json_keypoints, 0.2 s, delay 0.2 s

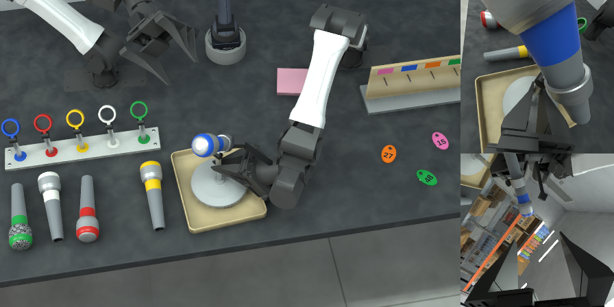R 270 -109 253, 95 30 -11, -16 75 64, 75. L 396 -51 86, -29 -80 -53, -95 33 2, 12. Camera 1283 -83 1438, -56 4 -83, 9 100 -2
{"right": {"points": [156.5, -144.7, 266.5, 277.9, -144.9, 222.7, 262.8, -73.6, 283.4]}, "left": {"points": [430.2, 44.6, 149.8, 380.9, -45.9, 86.3, 410.9, -56.2, 85.6]}}

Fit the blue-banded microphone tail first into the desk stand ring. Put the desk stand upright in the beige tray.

{"right": {"points": [156.5, -144.6, 266.4, 277.9, -144.8, 222.7, 262.8, -73.5, 283.4]}, "left": {"points": [430.6, 44.4, 143.3, 386.7, -47.7, 79.2, 407.0, -54.8, 79.1]}}
